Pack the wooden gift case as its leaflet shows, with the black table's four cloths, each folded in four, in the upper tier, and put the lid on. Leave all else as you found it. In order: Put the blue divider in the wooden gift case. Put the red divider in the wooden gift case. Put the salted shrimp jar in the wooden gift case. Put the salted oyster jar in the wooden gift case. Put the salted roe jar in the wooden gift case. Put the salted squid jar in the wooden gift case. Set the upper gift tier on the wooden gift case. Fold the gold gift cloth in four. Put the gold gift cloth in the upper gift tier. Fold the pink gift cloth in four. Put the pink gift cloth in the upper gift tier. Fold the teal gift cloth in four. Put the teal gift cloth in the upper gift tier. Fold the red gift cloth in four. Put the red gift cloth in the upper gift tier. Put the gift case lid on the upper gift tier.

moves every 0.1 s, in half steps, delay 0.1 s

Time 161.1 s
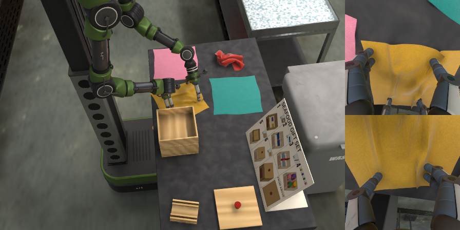C555 R463889540501600499538499408090t500447646i512553648m488553648e402789494 L501889562500600501539501408120t500569645i512432647m488432647e425790607

Rm500499499
hold
Rt500502500i500498500m500498500
Rm500498500
hold
Rt500501500i500499500m500499500
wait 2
Rt500508500i500494500m500495500
Rt500519500i500486500m500486500
Rt500530496i500477498m500477498
Rt500531494i500476497m500476497
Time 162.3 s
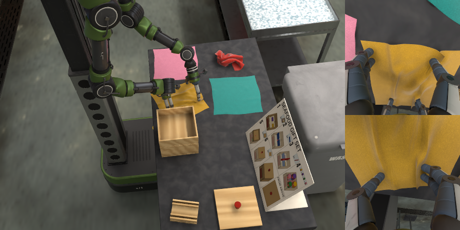C555 R463889540501600499538499408078t500452646i512547647m488547647e402789494 L501889562500600501539501408120t500569646i512432647m488432647e425790607

Rt500522495i500480497m500480497
Rt500510498i500487498m500487498
Rt500501502i500493500m500494500
Rt500498503i500497501m500498501
Rt500497503i500500502m500500502
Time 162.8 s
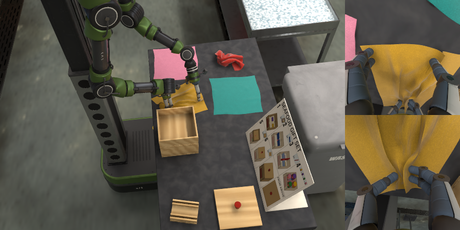C555 R463889540501600499538499408022t500481643i512520645m488520644e402789494 L501889562500600501539501408120t500569646i512432647m488432647e425790607

Ri500500501
Rt500498501 Lt500499500
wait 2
Rt500498501i500500501
Rt500501500i500498500m500499500
Rt500504499i500496499m500496499
Rt500505499i500495499
Rm500496499
Rt500503500i500496500m500497500
Rt500503500m500497500 Lt500499501
Ri500497500
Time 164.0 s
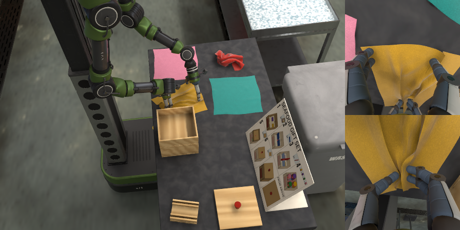C555 R463889540501600499538499408015t500484643i512516645m488516645e402789494 L501889562500600501539501408120t500569645i512432647m488432647e425790607

Rt500503500i500497500m500497500
Ri500496500m500497500
Rt500503499i500497499
Rt500503499i500496499m500497500
Rt500503499 Lt500499500
hold
Rt500502500i500498500m500498500
hold
Rt500502500i500498500m500498499
Ri500497500
Rm500498499
Rt500502500m500498500 Lt500499500
Ri500497499
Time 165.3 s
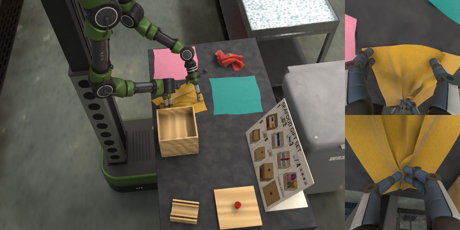C555 R463889540501600499538499408002t500491643i512509645m488509645e402789494 L501889562500600501539501408120t500569645i512432647m488432647e425790607

Rm500498500
Rt500503499m500497499
Ri500497499
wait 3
Ri500497499
hold
L497498501
L497496501
L497490501
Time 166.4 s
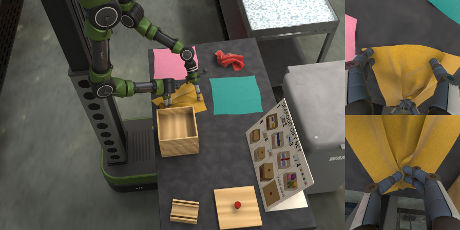C555 R463889540501600499538499408001t500491643i512509645m488509645e402789494 L501889562500600501539501408120t500569645i512432647m488432647e425790607

L498484499
L500482500
L498484499t500501500
L500488500
hold
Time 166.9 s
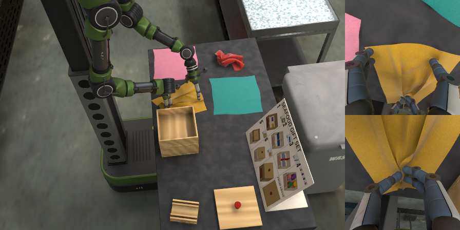C555 R463889540501600499538499408001t500491643i512509645m488509645e402789494 L501886562500600502539502408120t500569645i512432647m488432647e424791607

L498496499
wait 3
L499498497t500492500i500507500m500508500
L500498496500502500500t500488500i500512500m500512500
L501498492t500488500i500512500m500512500
L502498490500504500500t500489500i500511500m500512500
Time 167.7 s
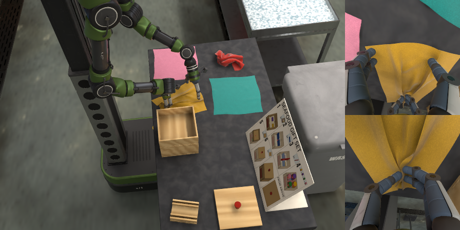C555 R463889540501600499538499408001t500491643i512509645m488509645e402789494 L501886562500600502539502408107t500563646i512439647m488439647e424791607

L502496488t500488500i500512500m500512500
L503496486498504499500t500488500i500512500m500512500
L503496486t500489500i500512500m500512500
L501498485500504500500t500488500i500512500m500512500
L500496487500504500500t500497500i500502500m500502500
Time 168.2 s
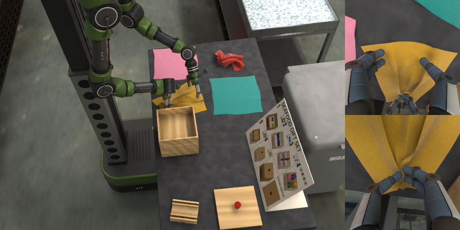C555 R463889540501600499538499408001t500491643i512509645m488509645e402789494 L502885559500600501537501407071t500545646i512456647m488456647e425790606

L500496487t500487498i500509499m500509499
L502496488t500498500i500501500m500501500
L503496486500504500500t500488498i500510499m500510499
L503496486t500501500i500502500m500501500
L503496486500504500500i500501500
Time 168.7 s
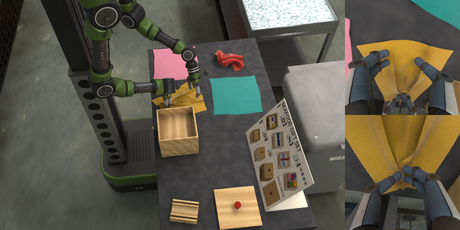C555 R463889540501600499538499408001t500491643i512509645m488509645e402789494 L503885557500600501535501406051t500534645i512465646m488465646e427790605

L502498488t500504501
L502498490498502499500
L499502491498502499500
L500504496
L499508497
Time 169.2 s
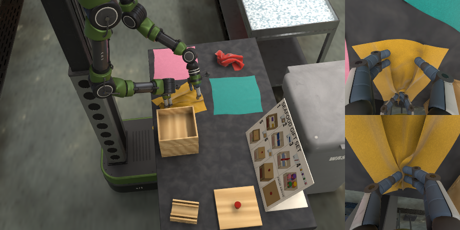C555 R463889540501600499538499408001t500491643i512509645m488509645e402789494 L503885554500600501533501406051t500535645i512466646m488466646e429789604

L498510499
L498508499
L498506499
hold
L497502501
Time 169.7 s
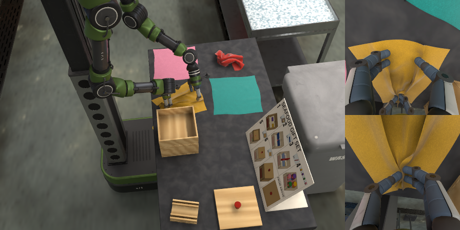C555 R463889540501600499538499408001t500491643i512509645m488509645e402789494 L504886553500600501532501405051t500535645i512466646m488466646e430789603

hold
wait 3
L497502501
L498504499502500501500
L498508499
L500508500
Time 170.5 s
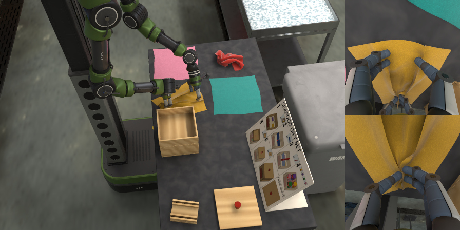C555 R463889540501600499538499408001t500491643i512509645m488509645e402789494 L503887554500600501532501405051t500535645i512466646m488466646e430789603

L497510501
L499508502
L498506499503500499500
hold
hold
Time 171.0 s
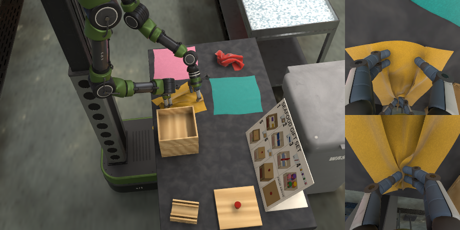C555 R463889540501600499538499408001t500491643i512509645m488509645e402789494 L504889553499600501532501405051t500535645i512466646m488466646e432789602

hold
Lt500497500i500504500m500504500
Lt500496500i500505500
Lt500496500m500504500
Lt500496500i500505500m500504500
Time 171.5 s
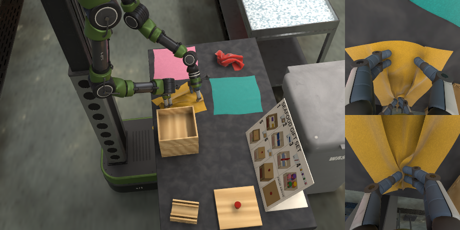C555 R463889540501600499538499408001t500491643i512509645m488509645e402789494 L504889553500600502532502405046t500533645i512470646m488469646e432789602

Lt500496500i500505500m500504500
Lt500495500i500505500m500504500
Lt500501500i500505500m500504500
Lt500501500i500505500m500504500
Li500504500m500504500
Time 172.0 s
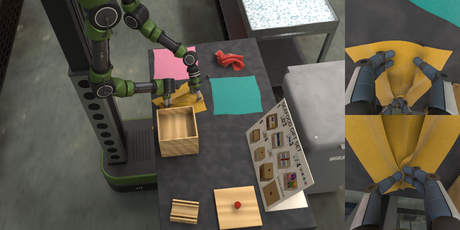C555 R463889540501600499538499408001t500491643i512509645m488509645e402789494 L504889553500600502532502405040t500532645i512476646m488474646e432789602

Li500504500m500504500
Li500504500m500504500
Li500504500m500504500
Li500504500m500504500
Li500504500m500504500
Li500504500m500504500
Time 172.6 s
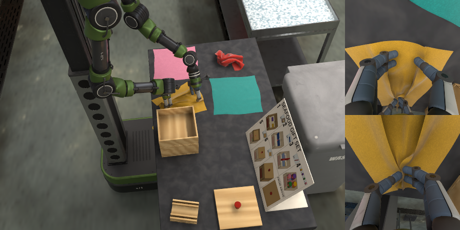C555 R463889540501600499538499408001t500491643i512509645m488509645e402789494 L504889553500600502532502405034t500533645i512483646m488481646e432789602

Li500505500m500504500
Lm500504500
Li500505500m500504500
Li500505500m500504500
Li500505500m500504500
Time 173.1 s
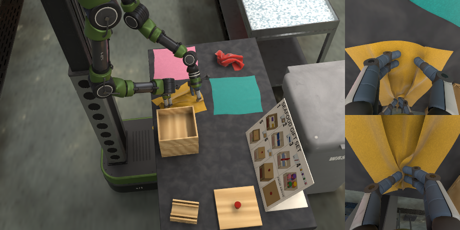C555 R463889540501600499538499408001t500491643i512509645m488509645e402789494 L504889553500600502532502405029t500533645i512488646m488486646e432789602

Li500505500m500504500
Li500505500m500504500
Li500505500m500504500
Li500505500m500504501
Li500503499m500504500
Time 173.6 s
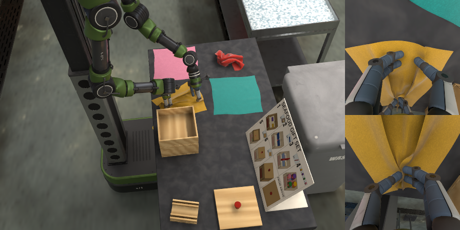C555 R463889540501600499538499408000t500491643i512509645m488509645e402789494 L504889553500600502532502405023t500534645i512494647m488492646e432789602

Li500501499m500505500
L499504502m500506499
Lt500497500i500503499m500503499
Lt500493499i500505498m500505497
L497504501500500500500t500492499i500506498m500504498
